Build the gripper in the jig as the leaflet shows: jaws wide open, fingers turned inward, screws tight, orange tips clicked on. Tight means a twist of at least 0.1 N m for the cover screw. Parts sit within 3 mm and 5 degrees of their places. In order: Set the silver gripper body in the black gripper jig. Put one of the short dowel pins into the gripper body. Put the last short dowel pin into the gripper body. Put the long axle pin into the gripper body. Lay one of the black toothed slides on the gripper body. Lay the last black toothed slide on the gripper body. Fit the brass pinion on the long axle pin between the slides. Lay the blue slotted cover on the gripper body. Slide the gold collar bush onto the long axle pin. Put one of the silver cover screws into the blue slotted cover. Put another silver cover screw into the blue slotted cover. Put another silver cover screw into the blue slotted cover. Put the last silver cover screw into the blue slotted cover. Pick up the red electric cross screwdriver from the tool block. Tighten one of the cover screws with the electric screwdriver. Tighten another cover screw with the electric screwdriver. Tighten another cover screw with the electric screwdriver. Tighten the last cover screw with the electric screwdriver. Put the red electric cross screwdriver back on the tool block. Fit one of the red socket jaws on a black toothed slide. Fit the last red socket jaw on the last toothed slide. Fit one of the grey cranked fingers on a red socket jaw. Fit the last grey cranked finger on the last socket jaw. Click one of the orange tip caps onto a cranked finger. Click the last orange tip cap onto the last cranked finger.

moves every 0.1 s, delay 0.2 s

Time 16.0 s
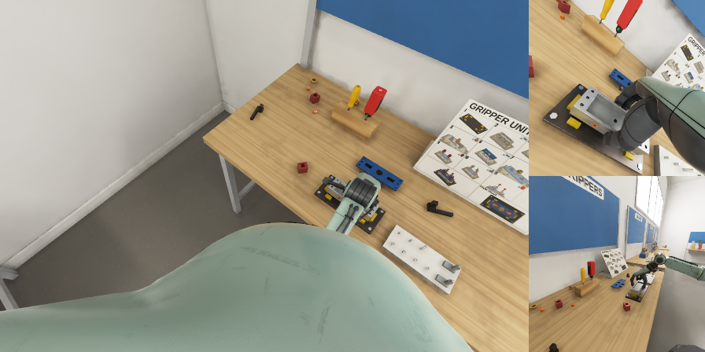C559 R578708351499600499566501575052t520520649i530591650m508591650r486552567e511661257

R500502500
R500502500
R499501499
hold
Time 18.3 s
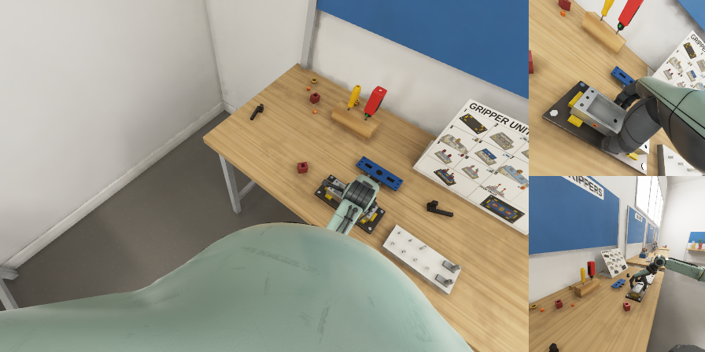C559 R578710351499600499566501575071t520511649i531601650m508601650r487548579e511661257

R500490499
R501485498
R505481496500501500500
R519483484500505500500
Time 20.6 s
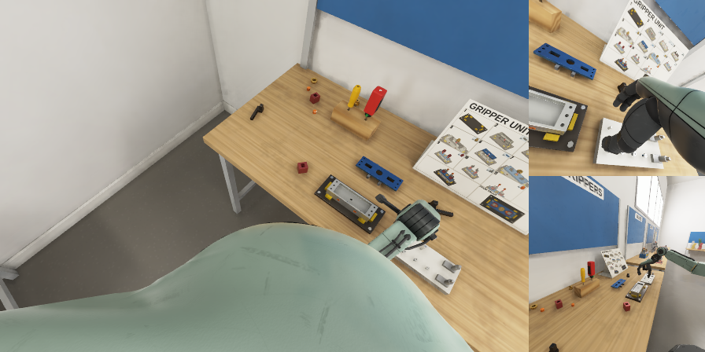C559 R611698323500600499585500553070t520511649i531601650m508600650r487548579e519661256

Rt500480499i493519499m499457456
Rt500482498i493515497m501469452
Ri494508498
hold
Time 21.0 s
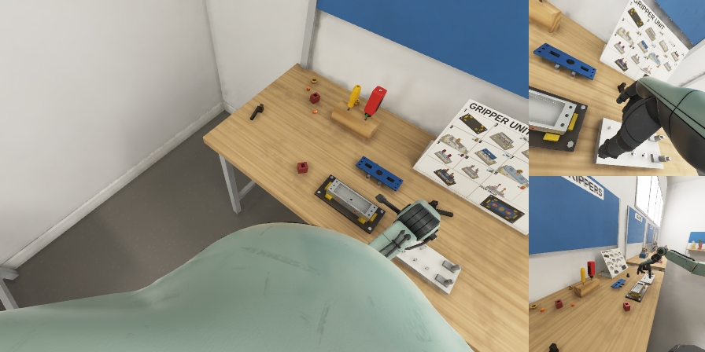C559 R611698323500600499585500553078t520491648i523621650m507555606r487548579e518661256

Rm500500493
hold
R502500500499500500500t500503501i500491502
R504500498498500500500t500507501i500488501
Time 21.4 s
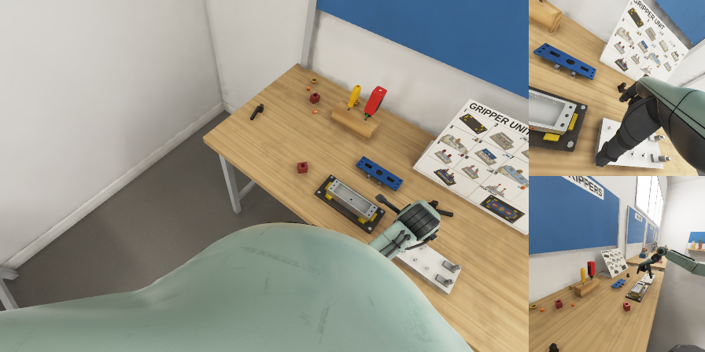C559 R611698323500600499585500553083t519487647i520625648m508552591r487548579e518661256

R505500496497500500500t500509501i500487501
R507501495497501499500t500510500i500490500
R508501494496501499500t500510500i500490500
R509500493496501499500t500511500i500489495
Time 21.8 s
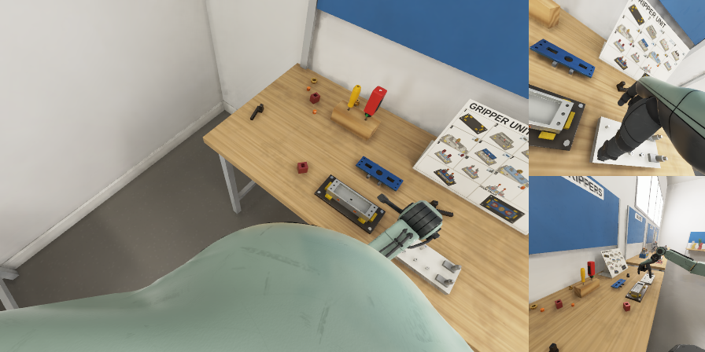C559 R613698321500600495585502552065t520497649i520609650m508552590r487548579e520660257

R509500493495501498500t500510500i500489490
R510501492495500498500t500510496i501491485
R509502493495500499500t500510489i502492486
R508502494495501499500t501510484i502491491
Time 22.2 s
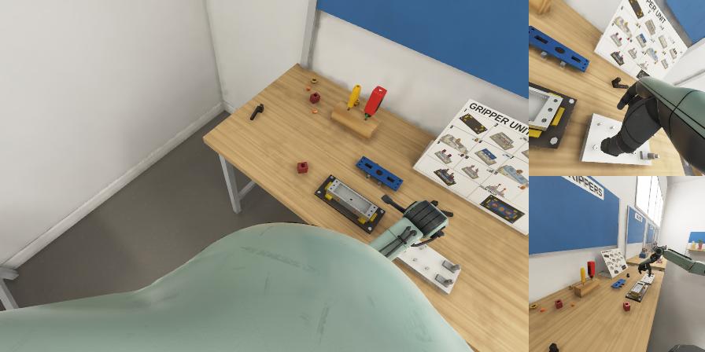C559 R618699317503599488586504551041t520512647i521592637m508552590r487548579e523660259

R507502495496501499500t502509484i502491496
R506502496497500499500t502509490i502490499
R505501496498500499500t501509496i501495500
R504501497498500499500t500509499i500496500
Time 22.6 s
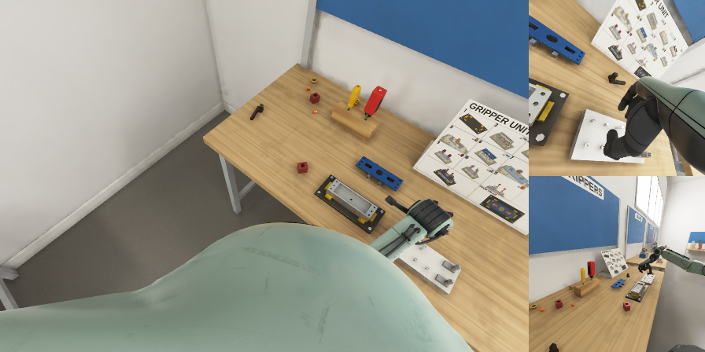C559 R621700315503598482586506550025t522524630i523582631m508552590r487548579e525659260

R504502497498500499500
R503502498498501500500t500502500
R502502498t500501500
R501502499499500500500t500499500
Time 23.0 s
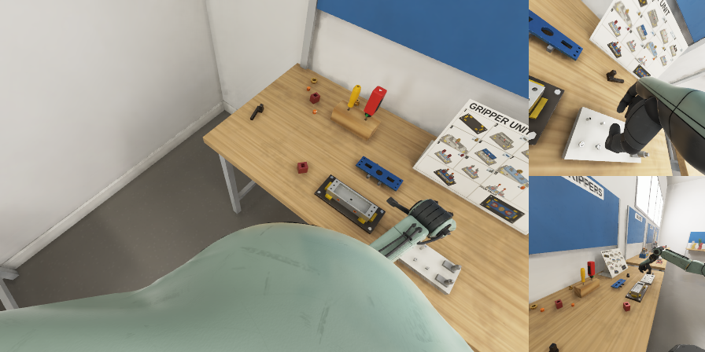C559 R623700313504598479587507550014t522532629i523579631m508552590r487548579e526659261

R501502499t501501499i501497499m500500499
R501502500t500501500i500499500m501500500
R500502500t500502500i500499500
Ri500502500m500500501
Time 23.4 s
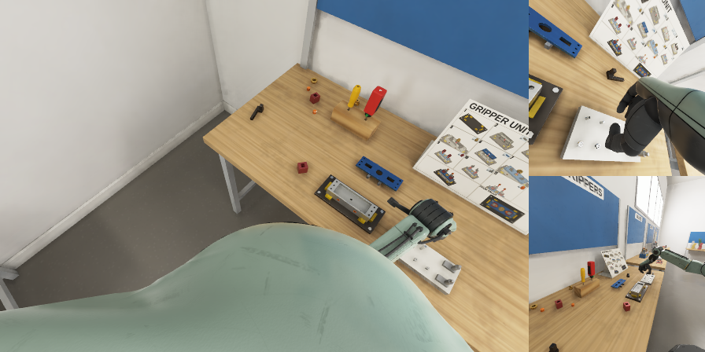C559 R623701313504598479587507549013t522533628i524577630m508552589r487548579e526658261

Ri500501500
hold
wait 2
R500506499t500503500i500497500
R500513499t500505500i500495500
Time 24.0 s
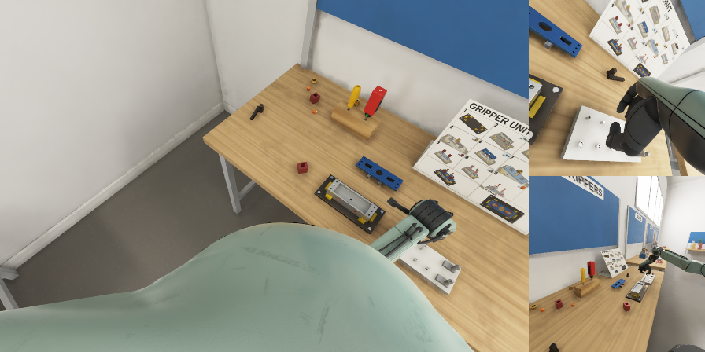C559 R623702313504598479587507550012t522534629i523578630m508552590r487548579e526659261

R500517500500500499500
R500517500i501495500
R500516500i501495500
R500513500t500501500i501495500
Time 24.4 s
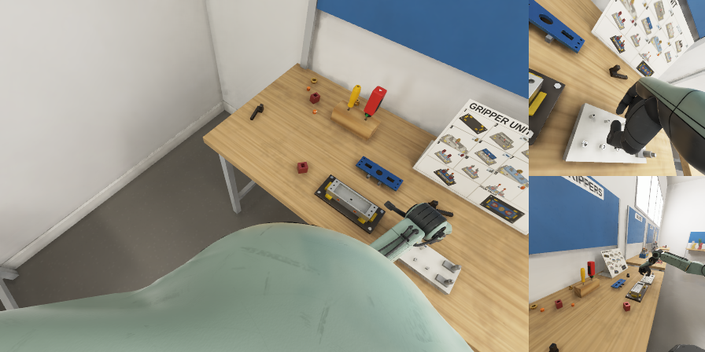C559 R623708313504598478587507549005t522539629i524573630m508552590r487548579e525659260

R500508500t500502500i500495500
R500505500t500503500i500495500
Rt500504500i500495500
Rt500504500i501495500
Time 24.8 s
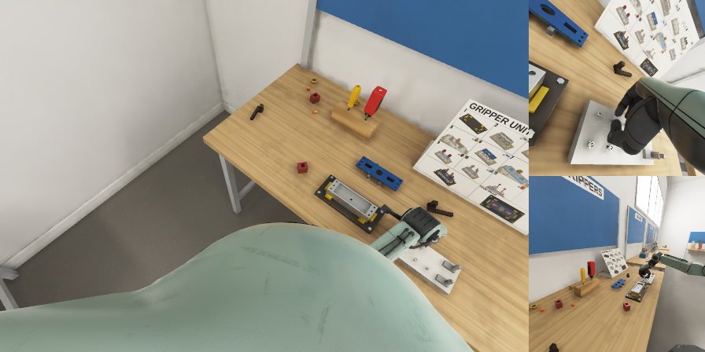C559 R623713313505598478587507549000t522541629i525567631m508552590r487548579e525659260

Rt500505500
Rt500505500
Rt500501499i500499499m500500499
Rt501502497i501496497m500500498r500501499
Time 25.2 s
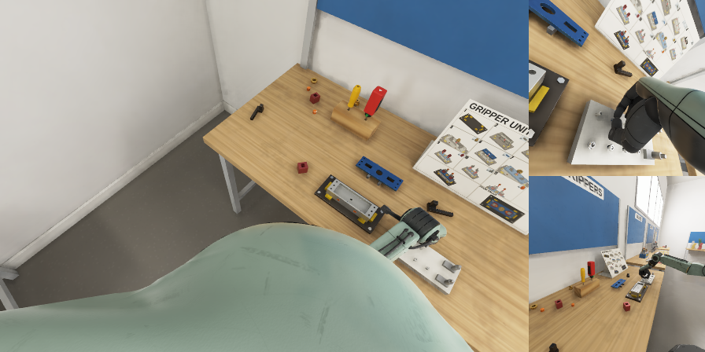C559 R623713313505598479587507549000t522545629i525564631m508552590r487548579e525659260

Rt501503497i501495497m500499496r500500496
Rt501505497i501494497m500500496
Rm500500496r500500496
Rt501506497m500500496r500500497
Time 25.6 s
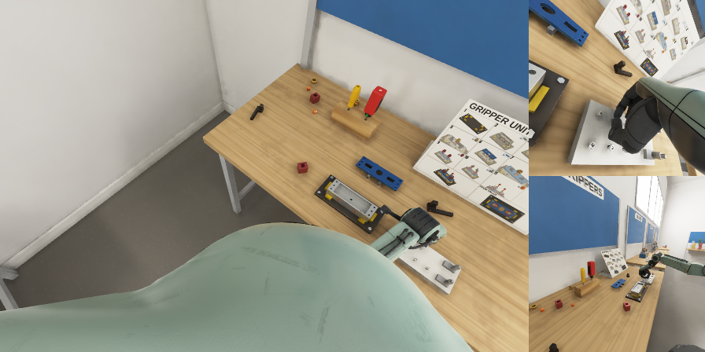C559 R623713313505598479587507549000t522544629i526563631m508552586r487548576e524659260

Ri501494497m500500496r500500497
R500498500m500500496r500501497
R500495500
R500491500m500500496r500501497
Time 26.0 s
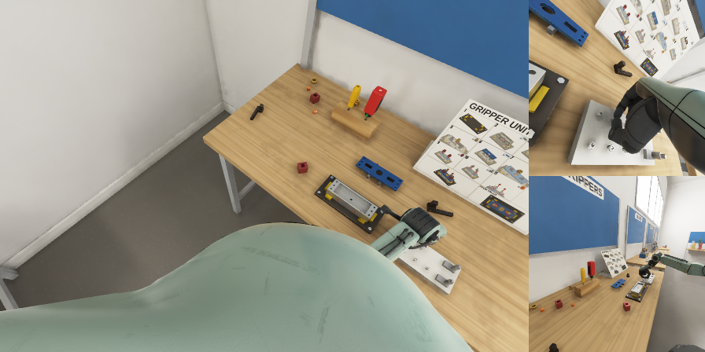C559 R623713313505598479587507549000t522544629i526563631m508552581r487549572e524659260

R498488501
R491481508m500501497r500501497
R481476516
R468478526
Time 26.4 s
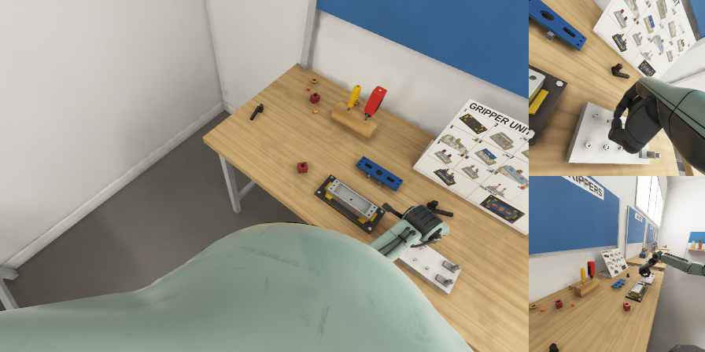C559 R622707314505598479587506550000t522544629i526563631m508552577r487550569e524659260

R457484534m500501499r500501499
R455492537
R458498535
R467503527
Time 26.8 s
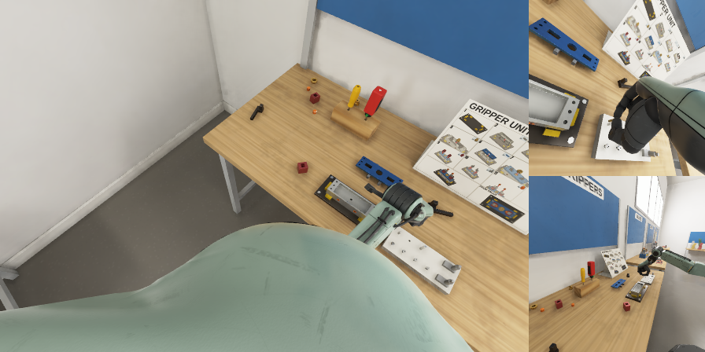C559 R605699328505598479587506549000t522544629i526563631m508554576r486551567e519660262

R477506519
R488508510
R496508504
R499505501
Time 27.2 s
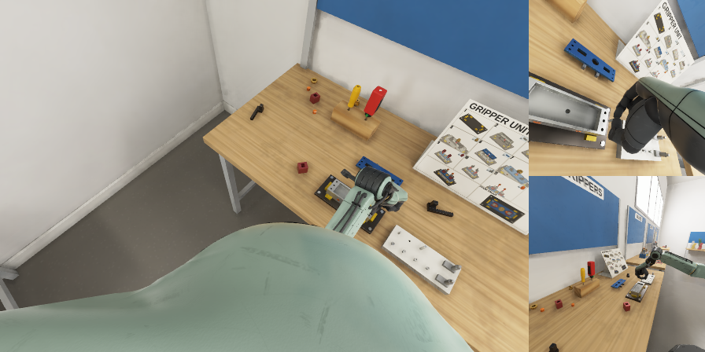C559 R594701337505597478587506549000t522544629i526563631m508554576r486551567e516660264

hold
hold
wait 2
R501501500
hold
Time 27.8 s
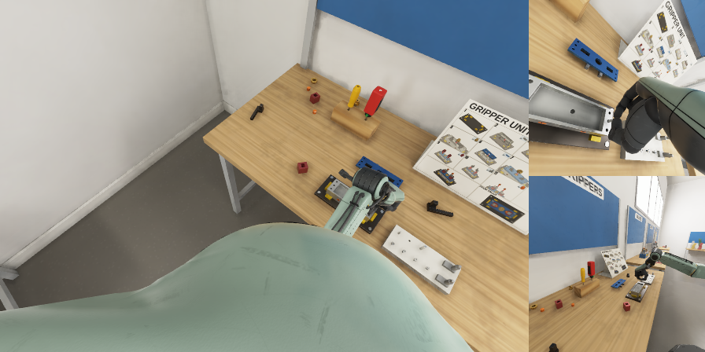C559 R594703337505598479587507549000t522544629i526563631m508554576r486551567e516660264

R501502500
R500504500
R500506500
R500506500
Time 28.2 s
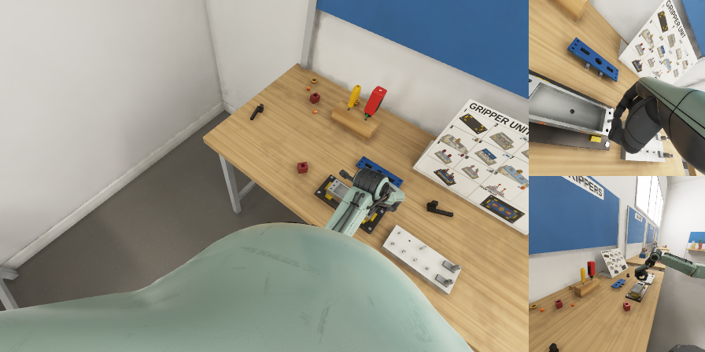C559 R594704337505598478587507549000t522544629i526563631m508554576r486551567e516660263

R500505499
R500503499
hold
R500501500
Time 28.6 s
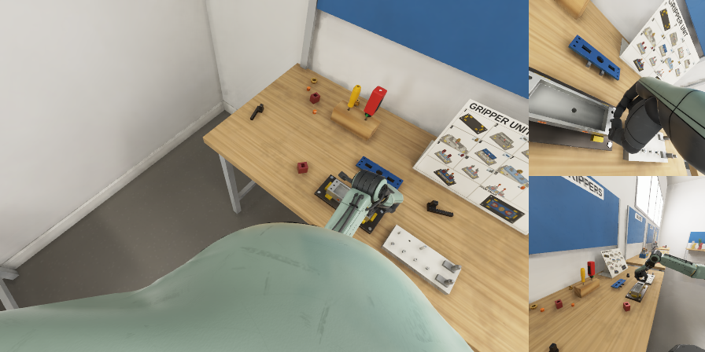C559 R594706337505598479587507549000t522544629i526563631m508554576r486551567e516660263

hold
hold
Rt500503499i500497499
Rt499500500i500499500
Rt500499500i500501500
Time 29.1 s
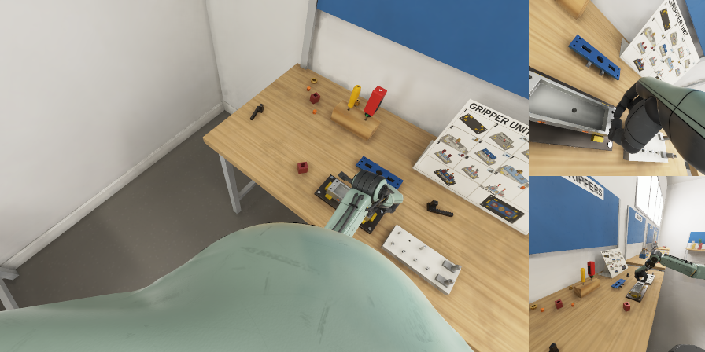C559 R594706337505598479587507549000t522544629i526563631m508554576r486551567e516660263

hold
Rt500498500i500502500
Ri500502500
Rt500495500i499505500m500500501r500500501
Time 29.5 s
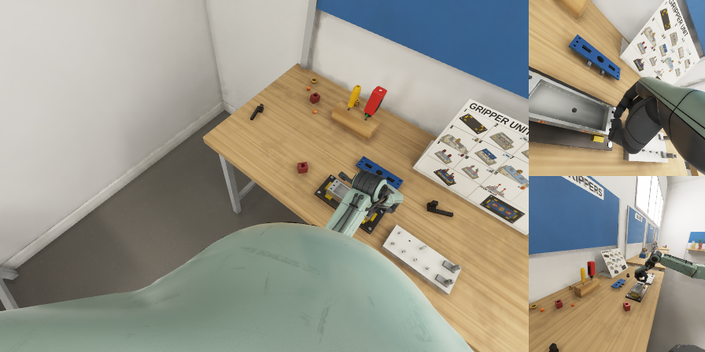C559 R594706337505598479587507549000t522543629i526563631m508554576r486551567e516660263

Ri499508500m500499506r500498506
Rt500497500i499507500m500498509
Rt500501500i499504500m500498509r500499506
Rm500500507r500499507
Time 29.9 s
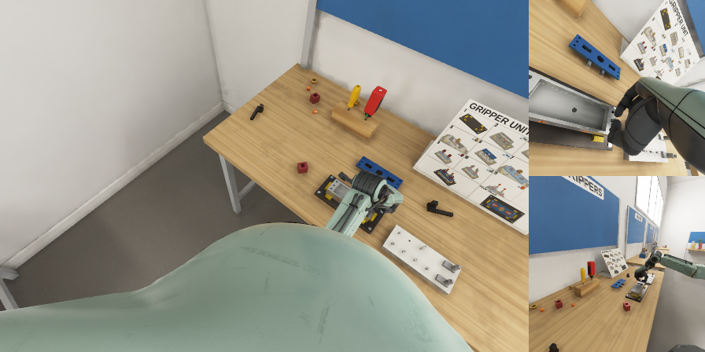C559 R594706337505598479587507549004t522539629i525570631m508553579r487550571e516660263

Rm500501505
Rm500500503r500499504
Rm500500502
Rr500500501
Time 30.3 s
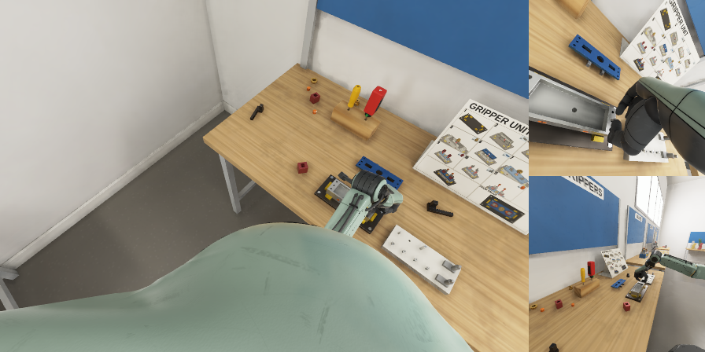C559 R594706337505598479587507549004t522540629i524573631m508552589r487548579e516660263

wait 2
R500495500t500497500i499503500
R499490500t500494500i499506500
R499486500
R502484498
